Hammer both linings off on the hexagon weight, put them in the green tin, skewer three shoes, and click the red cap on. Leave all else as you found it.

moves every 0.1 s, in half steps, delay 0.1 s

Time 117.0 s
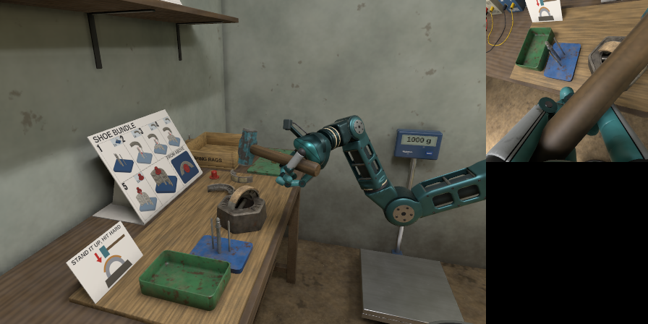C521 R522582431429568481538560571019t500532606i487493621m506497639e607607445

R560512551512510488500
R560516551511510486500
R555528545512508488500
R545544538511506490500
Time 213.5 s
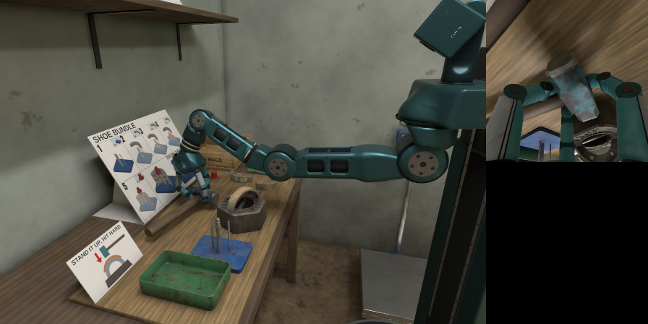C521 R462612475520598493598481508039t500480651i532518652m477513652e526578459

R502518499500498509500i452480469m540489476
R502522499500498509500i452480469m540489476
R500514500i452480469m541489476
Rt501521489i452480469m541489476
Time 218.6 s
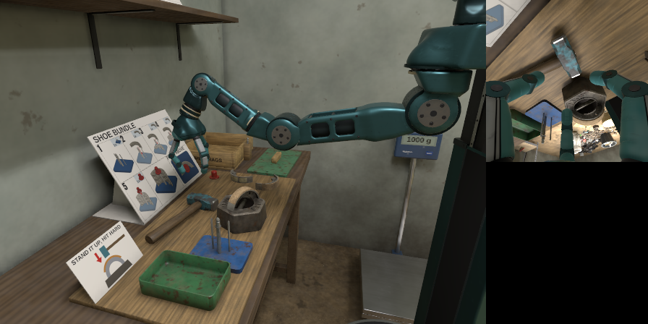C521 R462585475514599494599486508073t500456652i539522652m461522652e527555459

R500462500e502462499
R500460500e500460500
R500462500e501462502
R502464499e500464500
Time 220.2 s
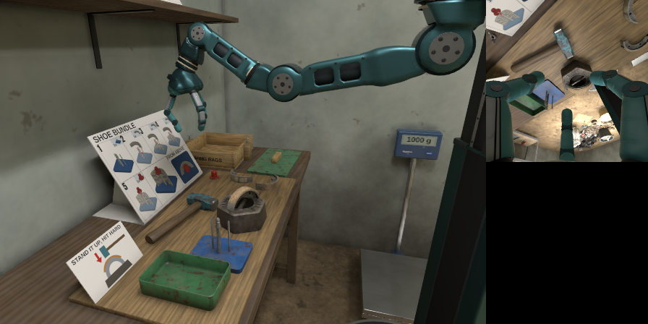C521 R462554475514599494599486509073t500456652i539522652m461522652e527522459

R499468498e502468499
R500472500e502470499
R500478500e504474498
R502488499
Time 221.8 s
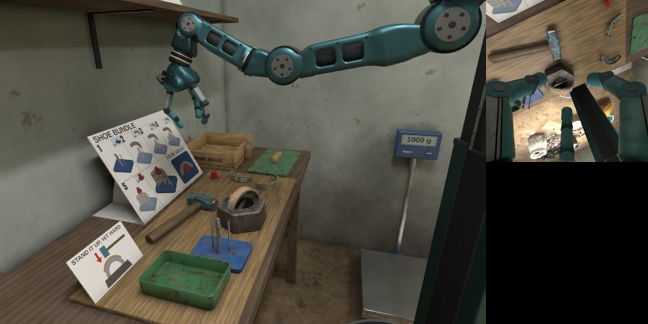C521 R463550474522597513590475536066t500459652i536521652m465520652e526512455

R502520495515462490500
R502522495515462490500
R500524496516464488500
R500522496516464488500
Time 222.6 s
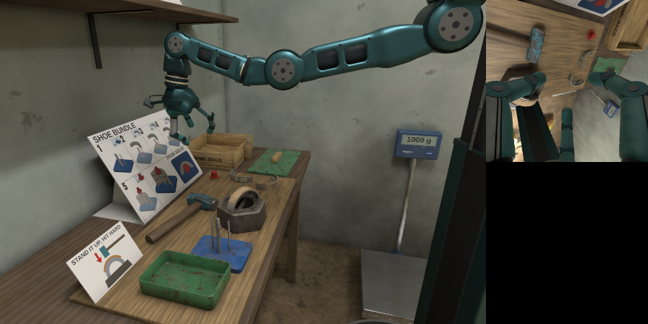C521 R463559473521585548553449568068t500458652i537521652m463521652e524514446

R501522497514464489500
R500522496516464488500
R500522496516464488500
R500522496515464486500
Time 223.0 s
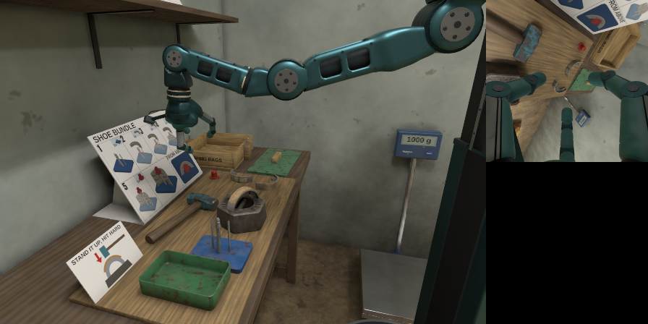C521 R463564473513577562528437572068t500458652i537521652m463521652e525520441

R498522496515462486500
R499522498515462486500
R501522497515464486500
R501522497516464488500
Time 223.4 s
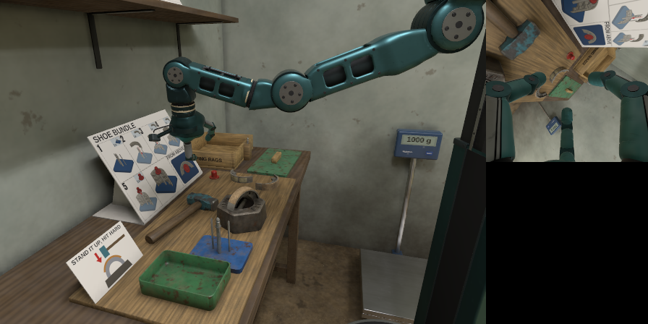C521 R462568473501569573501427569068t500458652i537521652m463521652e527526437

R501520497515464486500
R501522497515464486500
R499520498515464486500
R501520497515464486500
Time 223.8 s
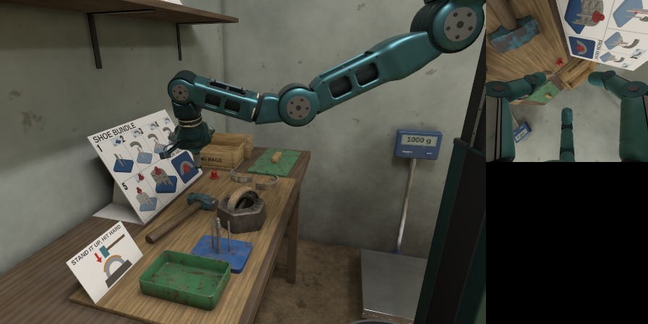C521 R462572472487560579476421557068t500458652i537521652m463521652e530534434

R503518496515464486500
R503518496515464484500
R503516496515464484500
R505514496513464485500
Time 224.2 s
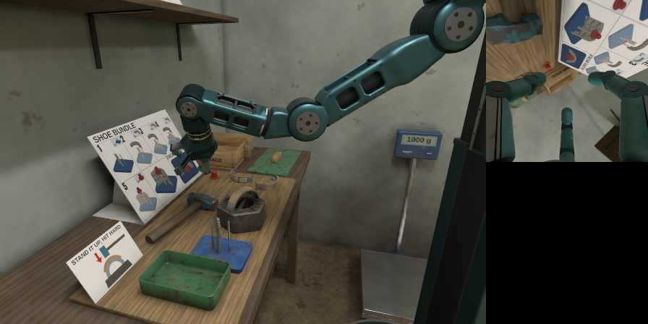C521 R462576472472554579454420538068t500458652i537521652m463521652e535542432

R507514497513464485500
R507512497515464484500
R509512496515462484500
R511510495514464482500
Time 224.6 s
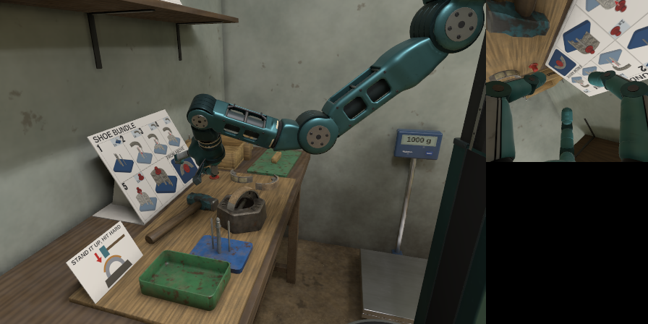C521 R463579471457551575438423516068t500458652i537521652m463521652e541550430

R513508494512464483500
R513506494511464481500
R515506495513464481500
R515504495513466481500
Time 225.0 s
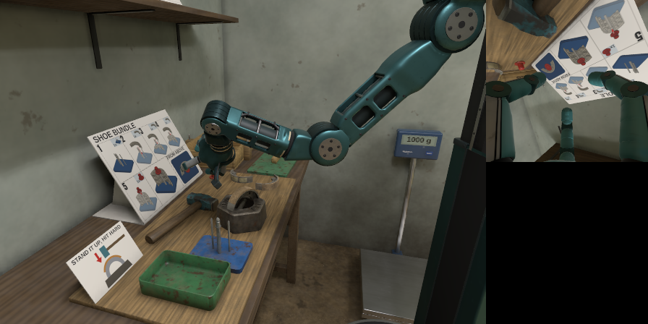C521 R465581469444551565427432490068t500458652i537521652m463521652e548557430

R516502492511466481500
R516500492510464480500
R518500491512464479500
R518498491513466481500
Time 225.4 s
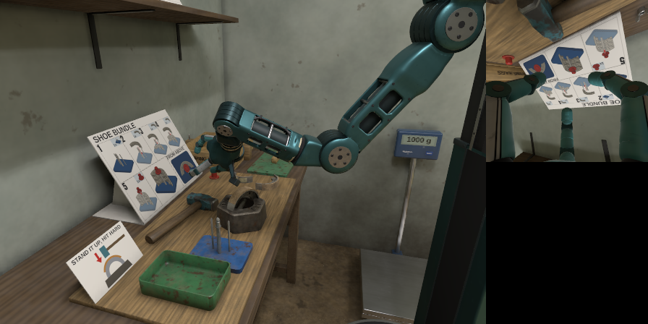C521 R468582467436555553424445465068t500458652i537521652m463521652e554561430

R520500490510466480500
R521498492510466480500
R521498492510466480500
R518498491510468480500
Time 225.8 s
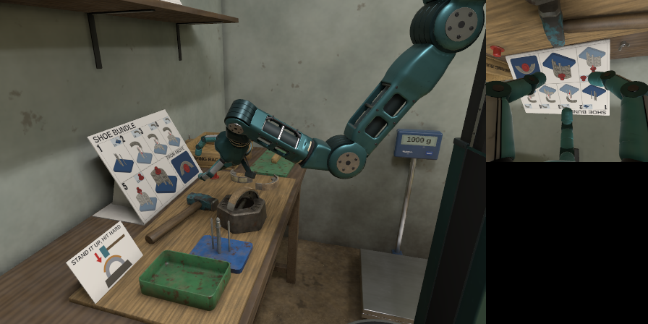C521 R471582465433561542428458445068t500458652i537521652m463521652e559565431

R511498495507480488500
R504500498503492496500
hold
hold
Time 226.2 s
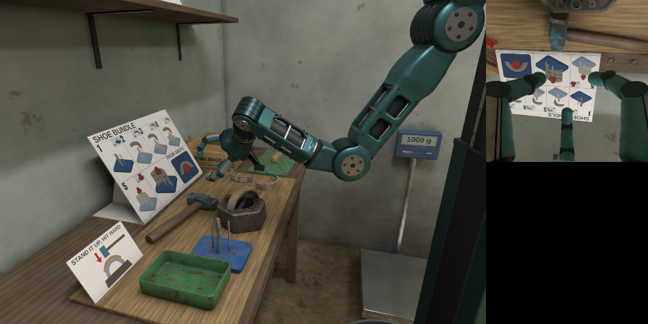C521 R475581464432566533436470430068t500458652i537521652m463521652e562567431

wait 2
R498500501
R498502501
R498502501
hold
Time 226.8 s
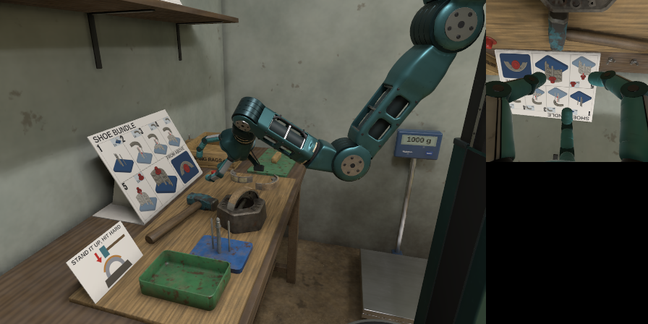C521 R474581464432566533436469430068t500458652i537521652m463521652e562566431

hold
R509498496505486491500
R516496492509472482500
R523496491511466477500
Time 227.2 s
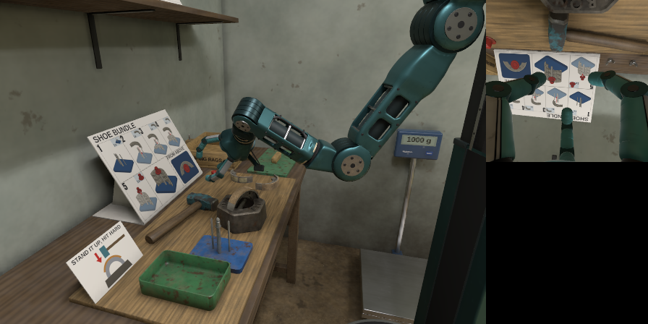C521 R475582463433567532438472427068t500458652i537521652m463521652e562567431

R523494491511464477500
R522496490510464480500
R522496490510466480500
R522496490512466479500
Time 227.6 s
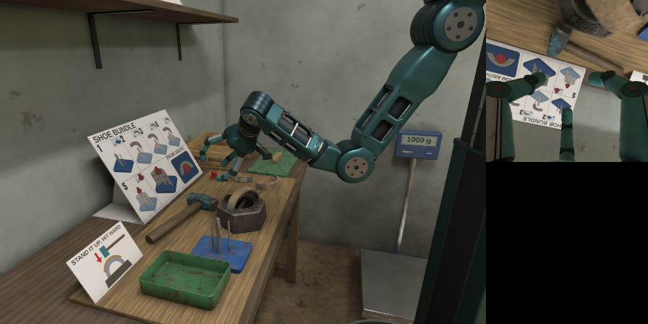C521 R479581461438576520456487411068t500458652i537521652m463521652e565568432

R520494490512466479500
R520496490510466480500
R522496490510464480500
R522494490512464479500
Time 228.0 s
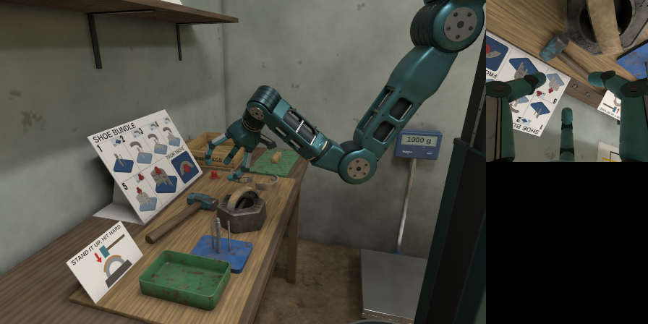C521 R484580459446583512479500402068t500458652i537521652m463521652e566569432

R522494490512466479500
R521494488510466480500
R521496488509466478500
R520496490511466477500
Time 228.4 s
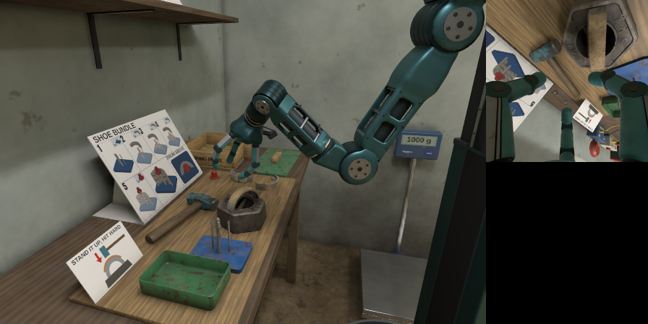C521 R489579456457590506506510401068t500458652i537521652m463521652e567569432

R520494490512466479500
R521494488510464480500
R521496488510464480500
R522496490510466480500
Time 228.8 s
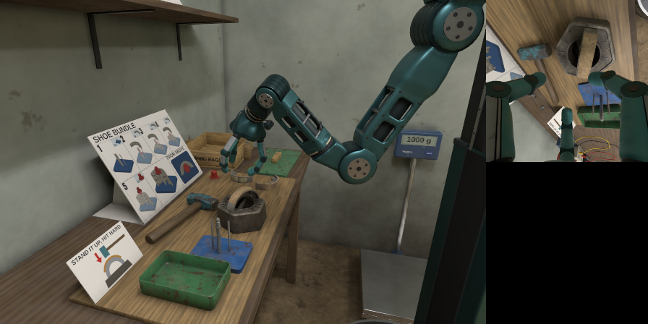C521 R493578454469595505529514405068t500458652i537521652m463521652e566569432

R520496490512466479500
R520498490512466479500
R517504490508468480500
R511524495506478486500
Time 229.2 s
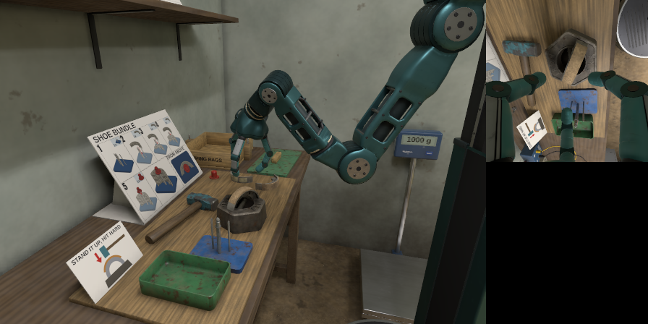C521 R499578452485599508558515420068t500458652i537521652m463521652e566569431

R503540501503488492500
R501532502
hold
hold
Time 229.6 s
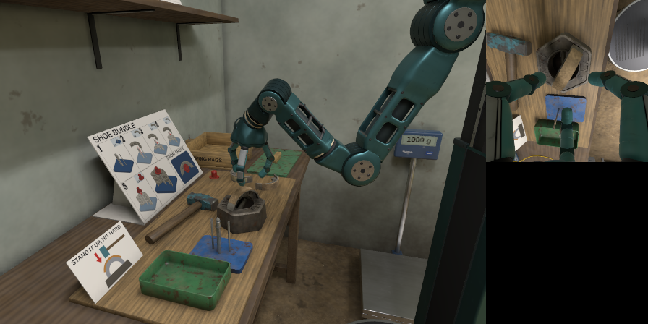C521 R500584451491599509567512427068t500458652i537521652m463521652e568570431

hold
R498518501
R495538504
R495544504
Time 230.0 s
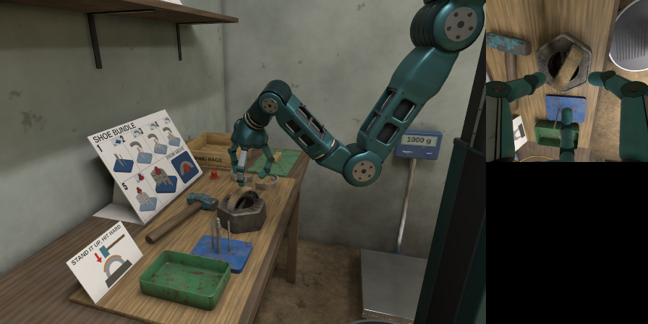C521 R500584451491599509567513427068t500458652i537521652m463521652e569571431

R497540504
R497534504
R497526504501498502500
R498516501
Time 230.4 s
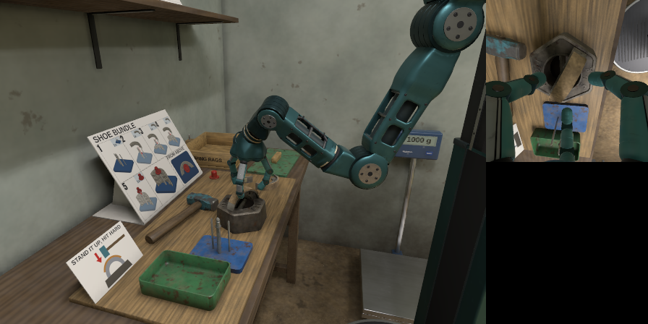C521 R499594452491599509567512427068t500458652i537521652m463521652e573572432

R500506500500500500500
hold
hold
R501500502t500505500i496497500m505497500
R501502502t500511500i491495500m510494500
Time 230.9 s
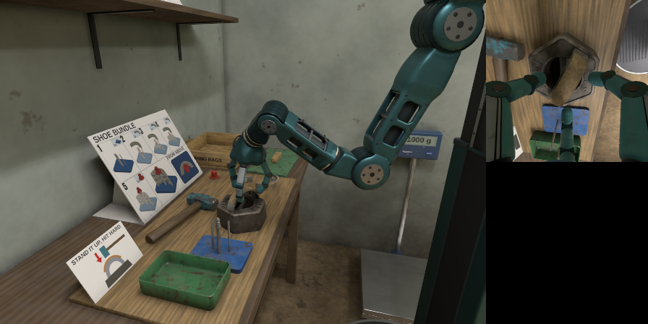C521 R499596452491599509567513427068t500458652i537521652m463521652e574573432

R503504501t500511500i490494500m510494500
Rt500511500i490494500m511494500
Rt500511500i490494500m511494500
Rt500507500i493496500m503498500
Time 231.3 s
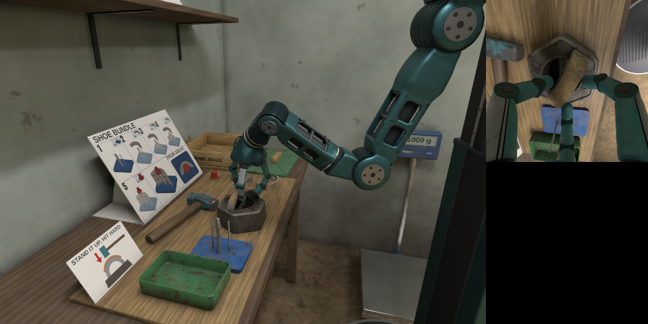C521 R499596452491599509567513427044t500470652i527516652m474515653e575573432

Rt500502499i497498499m504498498
Rt500506496i492495495m510494494
Rt500511494i487492492m515491492
Ri488493494
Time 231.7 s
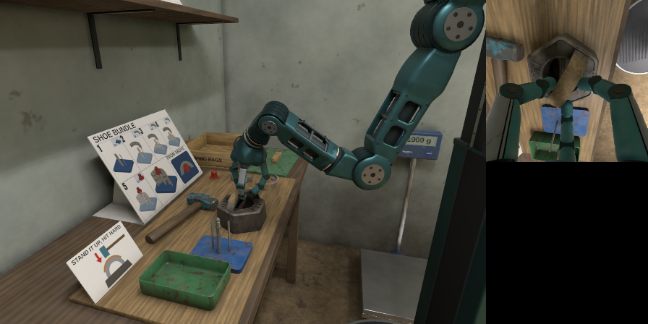C521 R499596452491599509567513427033t500474652i521512651m480512651e575573432

R500500500t500514495i489494496m512493495
Ri492495497m509495496
hold
Rm507496497
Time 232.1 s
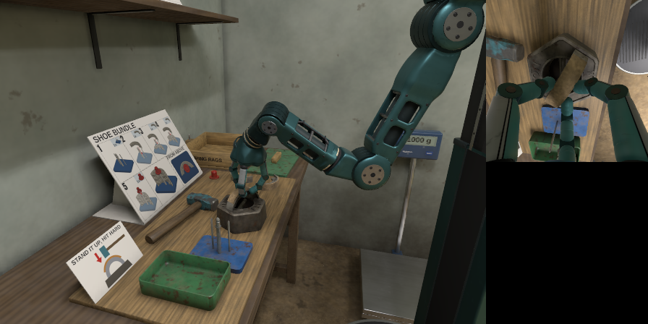C521 R499596452491599509567513427025t500473652i516509649m485508649e575573432

hold
R500494500
R500486500
R500478500
